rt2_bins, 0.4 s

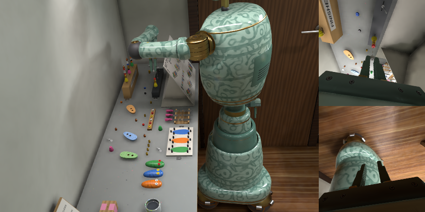R 52 -325 470, -23 30 -93, -80 -60 1, 30. L 447 165 967, -22 31 -93, -82 -58 0, 11. Base. Camera -776 1351 1866, 59 -58 -56, -75 -66 -11

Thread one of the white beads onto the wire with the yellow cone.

0 128 128 128 128 128 128 185 127 128 123 128 128 128 255 128 128 128
